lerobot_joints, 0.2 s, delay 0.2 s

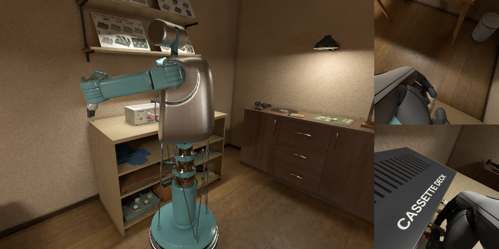R joints 127 58 131 76 131 -7 129, 164 -811 904, 29 -19 -94, -73 -68 -9, 1, tips 16 34 106, 18 56 108, 6 46 62. L joints 84 15 -79 92 -118 91 -1, 534 -8 1026, 39 -62 -68, 1 -74 67, 13, tips 17 -27 106, 18 -67 108, 7 -44 74. Torso joints 344. Base. Camera -19 1036 1276, 0 -96 -29, -100 -1 1
{"right_j1.pos": 127.3, "right_j2.pos": 58.1, "right_j3.pos": 130.8, "right_j4.pos": 76.5, "right_j5.pos": 130.8, "right_j6.pos": -6.7, "right_j7.pos": 128.7, "right_grip.pos": 2, "right_thumb_x.pos": 16.4, "right_thumb_y.pos": 34.3, "right_thumb_z.pos": 105.9, "right_index_x.pos": 18.5, "right_index_y.pos": 55.8, "right_index_z.pos": 108.5, "right_middle_x.pos": 6.3, "right_middle_y.pos": 45.6, "right_middle_z.pos": 62.3, "left_j1.pos": 84.1, "left_j2.pos": 14.9, "left_j3.pos": -78.6, "left_j4.pos": 92.4, "left_j5.pos": -117.6, "left_j6.pos": 91.4, "left_j7.pos": -0.8, "left_grip.pos": 14, "left_thumb_x.pos": 17.5, "left_thumb_y.pos": -27.0, "left_thumb_z.pos": 106.2, "left_index_x.pos": 17.7, "left_index_y.pos": -66.6, "left_index_z.pos": 107.6, "left_middle_x.pos": 6.6, "left_middle_y.pos": -43.7, "left_middle_z.pos": 74.1, "t1.pos": 344.2, "forward.pos": 0.0, "left.pos": 0.0, "turn_left.pos": 0.0}

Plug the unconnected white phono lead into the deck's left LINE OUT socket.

{"right_j1.pos": 127.0, "right_j2.pos": 57.0, "right_j3.pos": 129.9, "right_j4.pos": 78.0, "right_j5.pos": 131.2, "right_j6.pos": -5.2, "right_j7.pos": 129.4, "right_grip.pos": 0, "right_thumb_x.pos": 19.5, "right_thumb_y.pos": 45.8, "right_thumb_z.pos": 98.3, "right_index_x.pos": 22.5, "right_index_y.pos": 40.4, "right_index_z.pos": 97.4, "right_middle_x.pos": 6.3, "right_middle_y.pos": 45.7, "right_middle_z.pos": 62.2, "left_j1.pos": 84.0, "left_j2.pos": 15.0, "left_j3.pos": -78.6, "left_j4.pos": 92.5, "left_j5.pos": -117.6, "left_j6.pos": 91.3, "left_j7.pos": -0.8, "left_grip.pos": 14, "left_thumb_x.pos": 16.8, "left_thumb_y.pos": -27.5, "left_thumb_z.pos": 106.3, "left_index_x.pos": 17.7, "left_index_y.pos": -66.7, "left_index_z.pos": 107.5, "left_middle_x.pos": 6.6, "left_middle_y.pos": -43.7, "left_middle_z.pos": 74.2, "t1.pos": 344.2, "forward.pos": 0.1, "left.pos": -0.2, "turn_left.pos": 0.0}
